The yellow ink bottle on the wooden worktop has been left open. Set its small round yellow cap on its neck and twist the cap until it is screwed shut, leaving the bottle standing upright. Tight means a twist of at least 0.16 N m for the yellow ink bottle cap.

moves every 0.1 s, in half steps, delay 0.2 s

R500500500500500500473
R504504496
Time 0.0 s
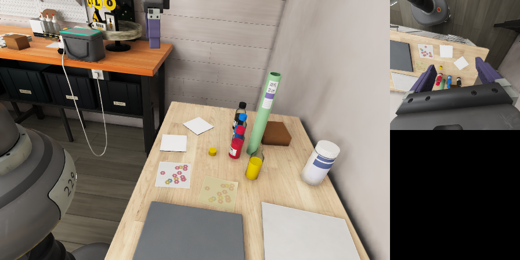C536 R472544418500600500474500597094e427447358

R515510489500500498500
R534524477502498494500
R555538462505498488500
R572552448505496486500
R585562439505496482500
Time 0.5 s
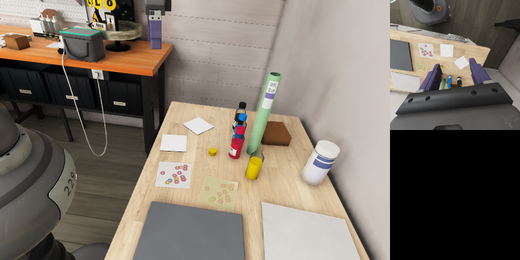C536 R476547415502600501474500596067e428447357

R591566435505496482500
R594568433508496481500
R596566431508496481500
R596568431508496481500
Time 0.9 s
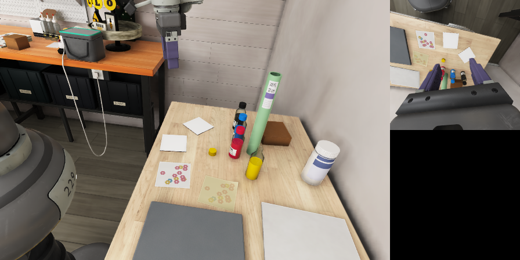C536 R489556407510599504471499596067e433448357

R596566433506496480500
R596566433506496480500
R596566433506496480500
R596566431508496481500
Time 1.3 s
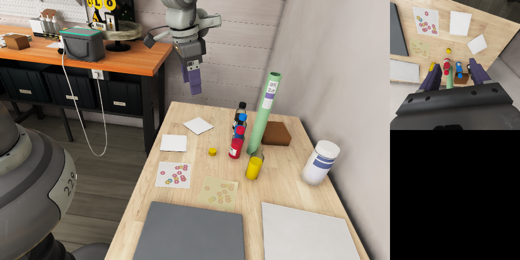C536 R505568395521598508469498595067e442452357

R596568431508496481500
R596566433506496480500
R593568435506496480500
R593568437506496480500
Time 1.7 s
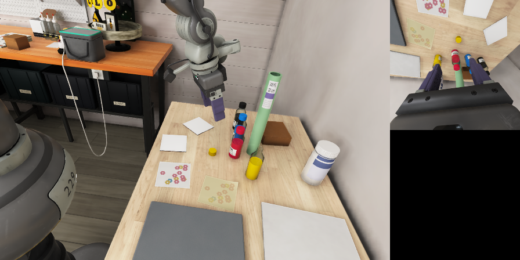C536 R522580383531594513466499594067e455459353

R589566443505498482500
R580562452505498484500
R560552471505498486500
R539538485503498490500
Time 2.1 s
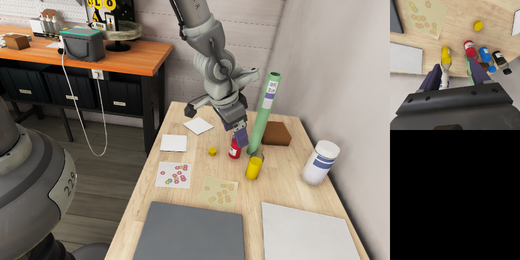C536 R538592372541590516464500593067e469469346

R522522496
R510510499500500496500
hold
hold
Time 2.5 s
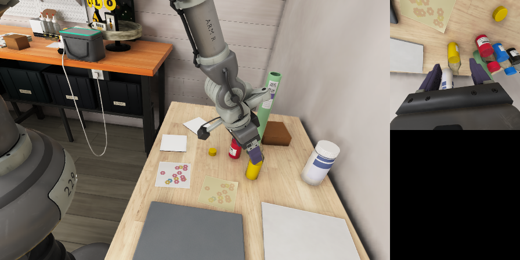C536 R547600368546587518463500593067e477477342

R500500500
hold
hold
R500502500
R504508502
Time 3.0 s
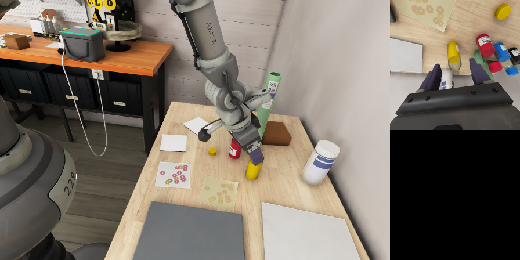C536 R547600368547587518463500593067e477478342

R512520503
R526540506
R533556509
R535562511
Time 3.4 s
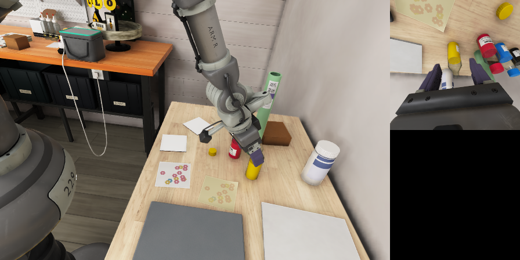C536 R549602368547587518463500593067e478479343

R531554510
R521540508
R514524505
R506512504
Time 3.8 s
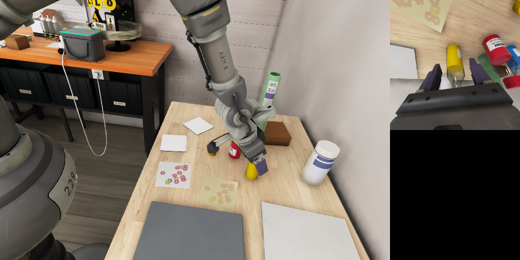C536 R555612370546587518463500593067e484489344

hold
hold
R498500500500500500469
hold
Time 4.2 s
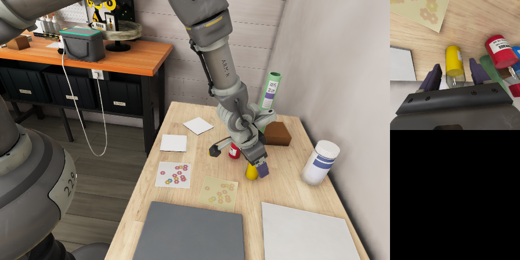C536 R556615371547587518463500593067e485493345

hold
hold
hold
hold
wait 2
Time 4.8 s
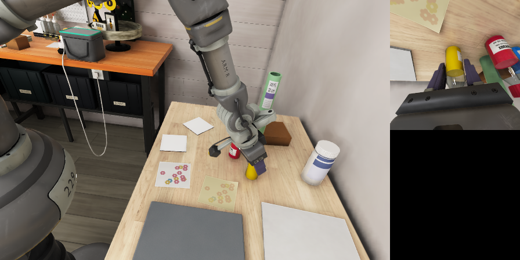C536 R556615371547587518463500593040e485493345

R500498500500500500494
R500494498
R498488494
R495480484500494500500
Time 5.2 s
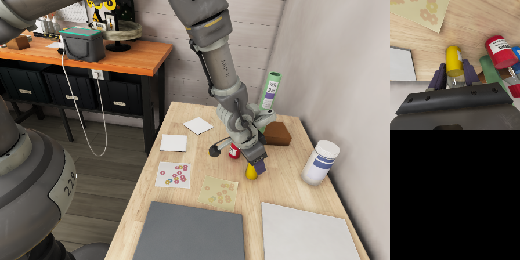C536 R556615371547587518463500593040e485493345

R492478471500490500500
R491484459500486500500
R489492457502486500500
R493500465502490500500
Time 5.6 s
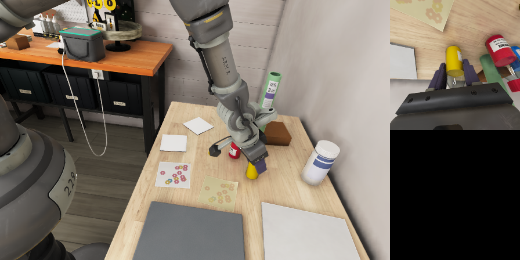C536 R555612369546587519461501592040e485490341

R496502476500494500500
R497504488500496500500
hold
hold
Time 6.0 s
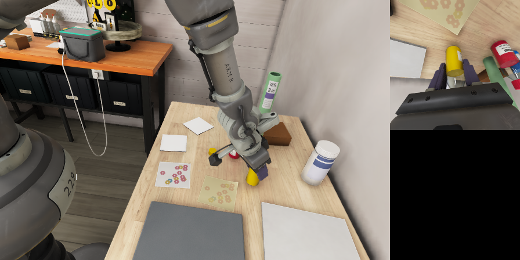C536 R554612362545587523455500589040e486490331

hold
hold
R500504500
R500508500
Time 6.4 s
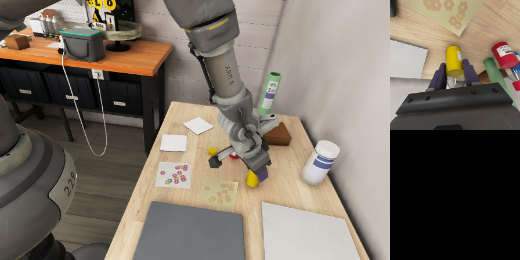C536 R554612362545587523454500589040e486490330

R500512500
R498512500
R498508500
R498506500500500500527
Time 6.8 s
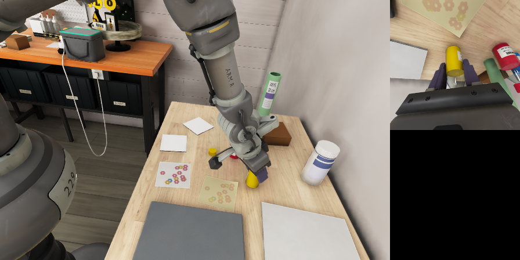C536 R554613362545587523454500589040e486491330

hold
hold
R500500500
hold
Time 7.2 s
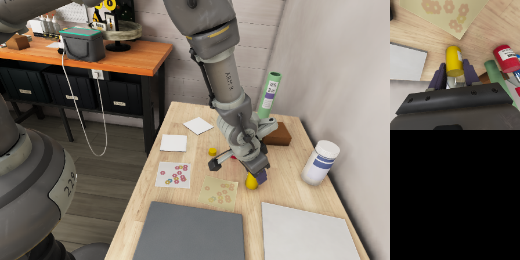C536 R554615361544587523454500589051e487492330

hold
R498498500
R490492495
R481486488
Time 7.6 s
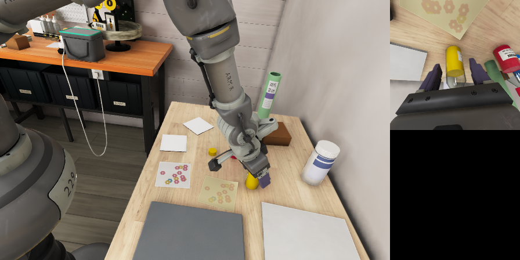C536 R554615362544587523454500589067e487492330

R467484481496494500500
R458486477490486499500
R452492476484474501500
R449494480480466502500
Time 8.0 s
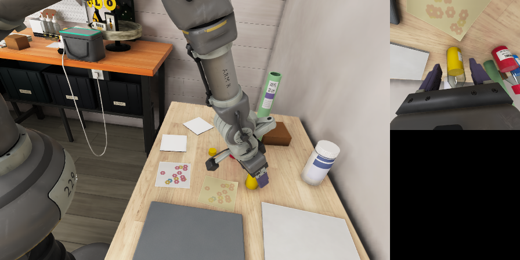C536 R551613360544587523454500589067e486489329

R449498484478462502500
R449500488476460502500
R448500494476460502500
R450500498478458502500
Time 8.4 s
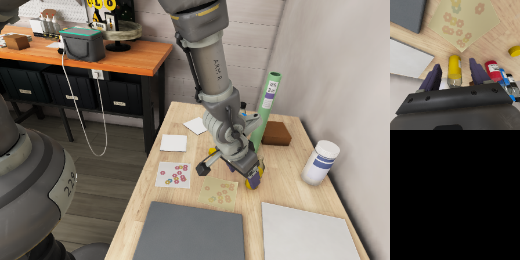C536 R541612356540589521436511576067e482484330

R450502502480458504500
R449502506480458504500
R451500514480458504500
R452500518480458504500
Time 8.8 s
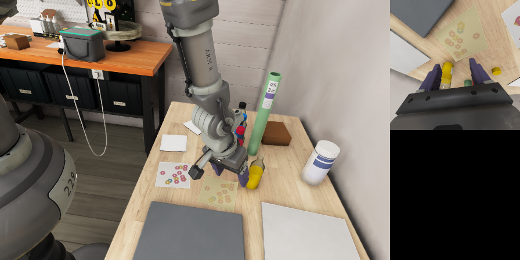C536 R533612356534592518419519556067e480480334

R456498525482458505500
R460500529482458505500
R465498533484458505500
R469498538484458505479
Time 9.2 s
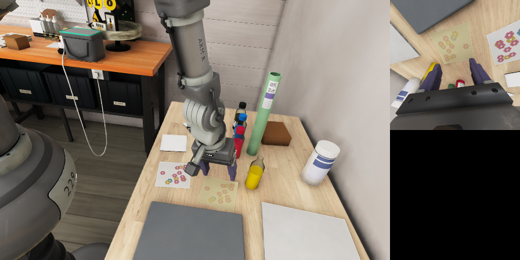C536 R525612358528595515409522534067e479479338

R475498540483458507500
R480498545485456507500
R486496547485456507500
R490496545487456507500
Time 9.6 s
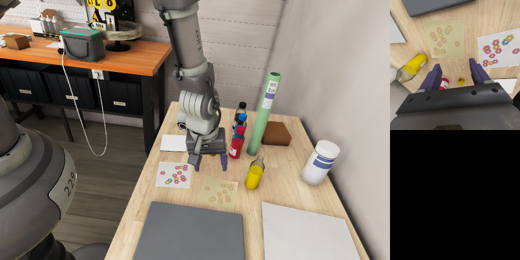C536 R520612364522597511403522507067e477477343

R492496546487456507500
R496498548487456507500
R502496546489456507500
R504496546489456509500
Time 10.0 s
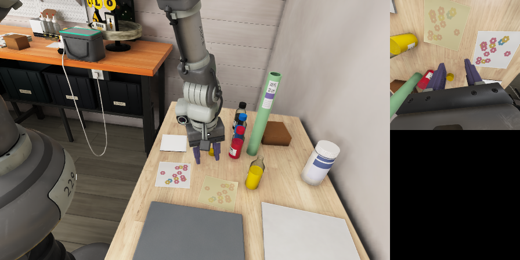C536 R518612372515598508404517479046e478479342

R508496545491456509500
R512498545491456509500
R515500543493456509500
R517502543493456509500
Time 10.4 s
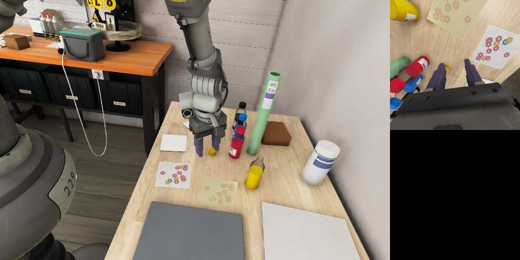C536 R518611381509600504412510453046e482484340

R519504542493458508500
R521508540495462508500
R518512531498474506500
R515516519
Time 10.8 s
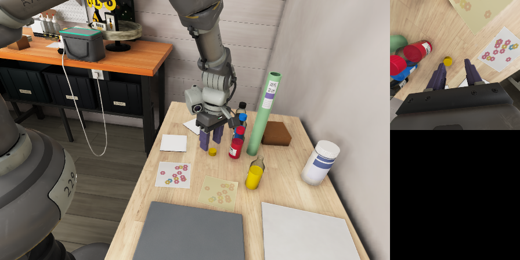C536 R521611388502600501427503431046e486491340

R509512511
R504508506
hold
hold
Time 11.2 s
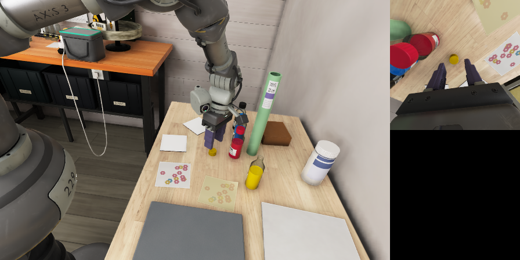C536 R524614392499600500436500423046e488498342

hold
R502506500500498498500
R502518500500496498500
R502532500500492500500
R500542500500490500500
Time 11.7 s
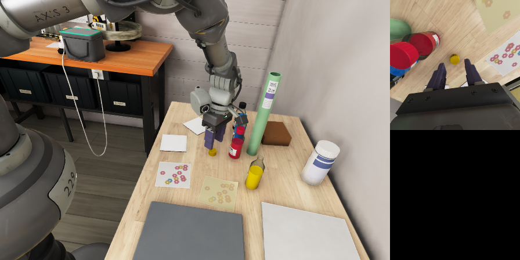C536 R524614393500600500436500423046e488498342

R500542500500490500500
R500538500
R500526500
R500516498
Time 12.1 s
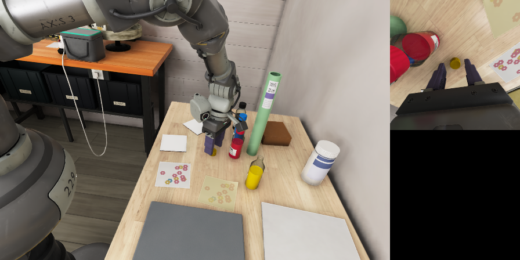C536 R525621393500600500440500420046e490503343

hold
R498502500
hold
R500500500500500500460
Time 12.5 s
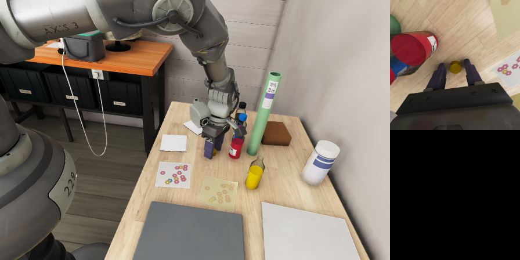C536 R525625393500600500441500419046e490506344

R500500500500500500460
R500500500500500500460
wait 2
R500498500500500500467
hold
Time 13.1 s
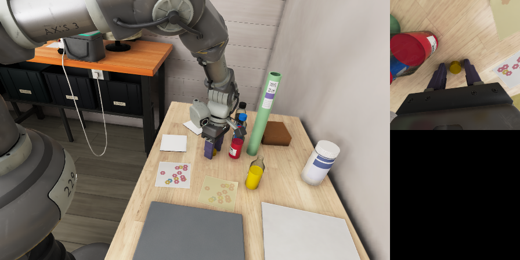C536 R525625393500600500441500419033e490506344

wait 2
R498488498
R496474496
R493446483
R492426469
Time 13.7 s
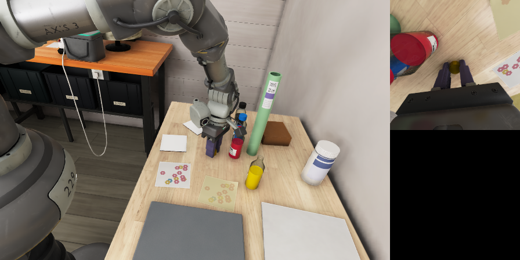C536 R525624393500600500441500419025e490504344

R504410448
R521408433
R544414421
R563424419
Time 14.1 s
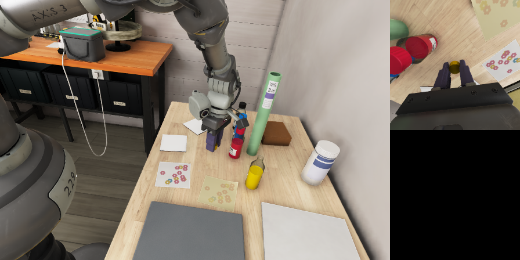C536 R524613389501600500441501419025e488496339

R574432422
R582438426
R579446434e503510458
R569456445e505514468
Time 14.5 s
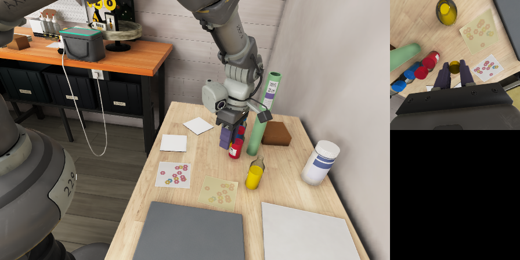C536 R533599375500600500441500419025e486489327

R549468462e504512480
R532480476e503506490
R517490487e502504496
Re502502498
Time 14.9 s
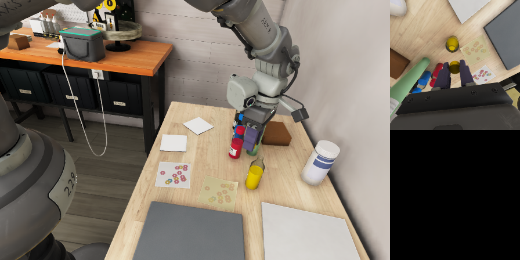C536 R546591365500600500441500419025e486491321

R502498496
hold
hold
hold
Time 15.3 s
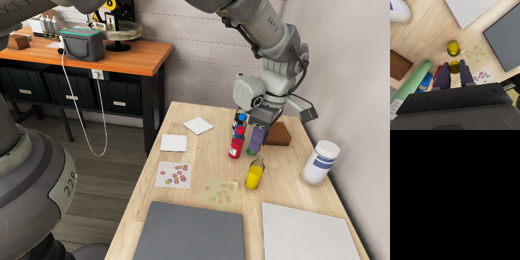C536 R548590363500600500441500419025e486492320

R504502498
R508504495
R517508487
R521514484
R519520485
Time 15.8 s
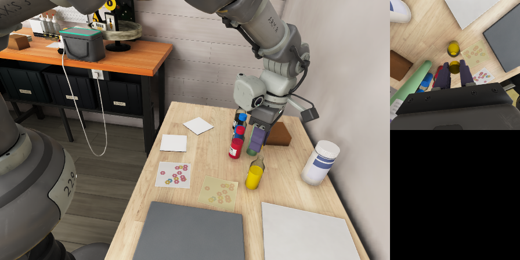C536 R548590363500600500441500419025e487492320

R513526493
R504526498
R502524500
R500520500
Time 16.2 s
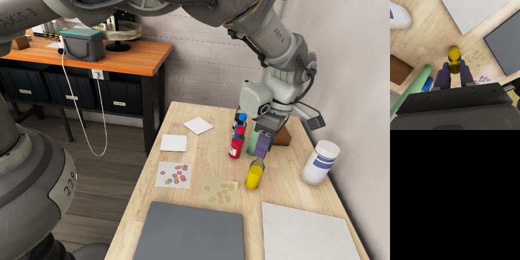C536 R552593360500600500441500419025e488496320

R500516500
R500510500
R498506500
hold
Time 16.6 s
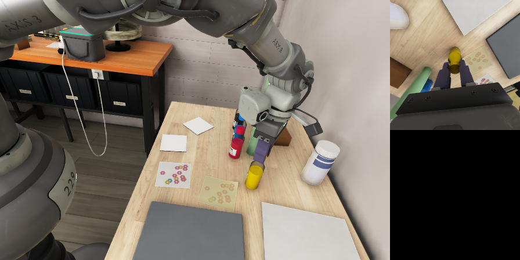C536 R552597361500600500441500419025e489498320

hold
hold
R500500500
R500506500500510500500
R500510500500524500500
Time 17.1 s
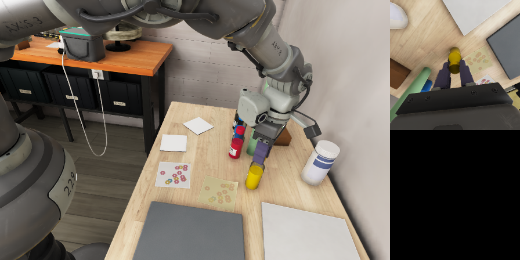C536 R552598360500600500441500419025e489498321

R500516500500552500500
R500518500500578500500
R500524500500602500500
R500530500500616500500
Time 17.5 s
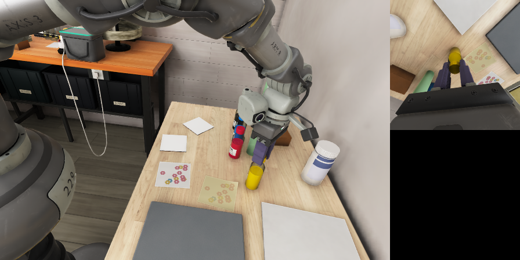C536 R552599360500600500427500432025e489498322

R500534500500622500500
R498536500500624502500
R498536500500624502500
R498538500500626502500
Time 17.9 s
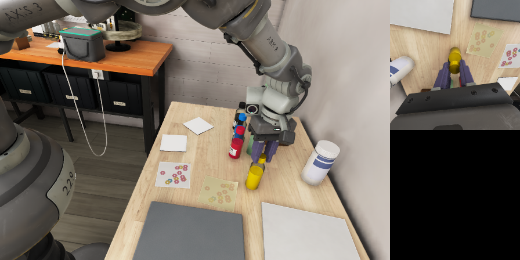C536 R552599360500600500400500494025e489496327

R498538500500626502500
R498540500500626502500
R498540500498624502500
R498540500498624502500
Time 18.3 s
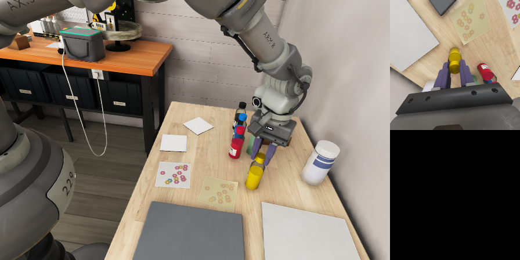C536 R552599360500600500423500564025e488494332

R498540500500626502500
R498538500500626502500
R498540500500626502500
R498540500498624502500
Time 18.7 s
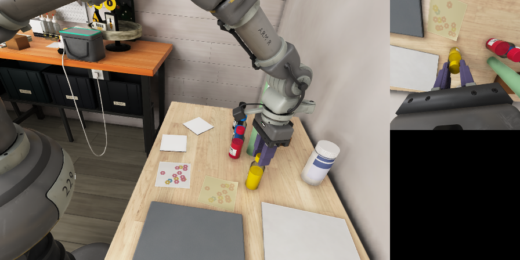C536 R552599360500600501487499599025e487493339

R498540500500626502500
R498540500500626502500
R498540500500626502500
R498542500500624502500
